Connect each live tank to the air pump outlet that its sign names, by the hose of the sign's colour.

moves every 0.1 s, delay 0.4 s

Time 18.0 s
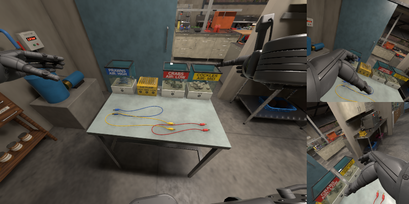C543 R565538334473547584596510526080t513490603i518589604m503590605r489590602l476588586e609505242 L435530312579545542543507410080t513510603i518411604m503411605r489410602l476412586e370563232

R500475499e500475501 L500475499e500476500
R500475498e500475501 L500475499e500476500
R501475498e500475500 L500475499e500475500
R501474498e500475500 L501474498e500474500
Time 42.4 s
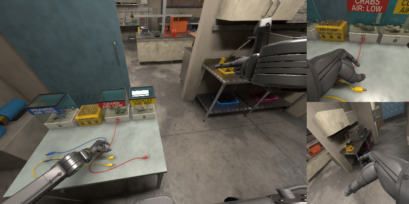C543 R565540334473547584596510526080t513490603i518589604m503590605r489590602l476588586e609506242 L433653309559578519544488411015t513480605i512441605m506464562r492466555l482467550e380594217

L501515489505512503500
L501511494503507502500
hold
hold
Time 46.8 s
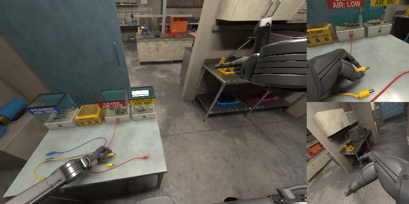C543 R565539334473547584596510526080t513490603i518589604m503590605r489590602l476588586e609506243 L436660306558581511528493404003t514473605i513450606m506463555r492466550l482467545e380594222

L522489523489482493500
L522492525490482493500r500499499l500499499
L523495525490481492500r500499499
L523497526491481492500
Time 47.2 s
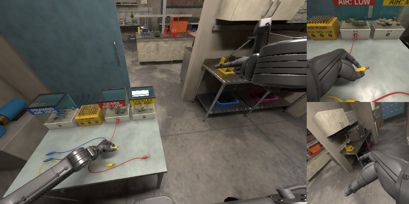C543 R565540334473547584596510526080t513490603i518589604m503590605r489590602l476588586e609506242 L442653313561578511546476415003t514472605i514450606m506462553r492465548l482466543e385601228

L524499526492481491500
L524500526493481491500
L524500525493480491500
L524500525494480491500
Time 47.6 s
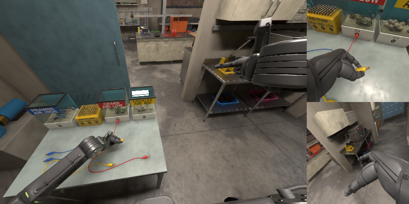C543 R565540334473547584596510526080t513490603i518589604m503590605r489590602l476588586e609506242 L450650322565574515561461431003t514472605i515450606m506462553r491464547l482465543e395611237

L525500526495480491500e535512525
L525501526496480491500t503485495
L525502526496480491500
L525504526497479490500
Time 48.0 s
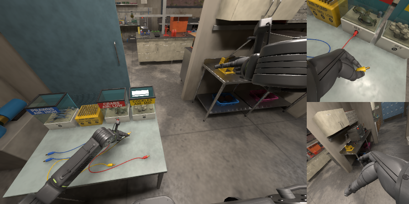C543 R565540334473547584596510526080t513490603i518589604m503590605r489590602l476588586e609506242 L459650332569568525570447451003t514472605i515450606m506462553r491464547l482465542e408618246

L525507526498479491500
L525511525498479491500e535501520
L524515524499479492500e529498520
L522519523500479492500e530497518
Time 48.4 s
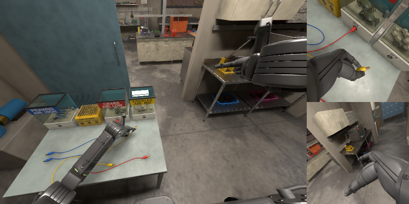C544 R565539334473547584596510526080t513490603i518589604m503590605r489590602l476588586e609506242 L468651342569562538573437472003t515473605i515451606m506462553r491464547l482465542e420621254

L519520522501479493500e533498515
L516520521501481494500
L510515520501485495500
L504510518500490497500
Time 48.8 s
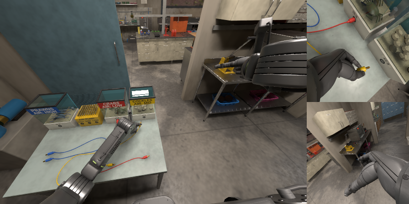C544 R565539333473547584596510526080t513490603i518589604m503590605r489590602l476588586e609506242 L476655352563556553570429492003t515473605i515451606m506462553r491464547l482465542e432621261

L499504512500494498500
L498501507
L498500502t502487495i501513495
Lt502491497i500508497
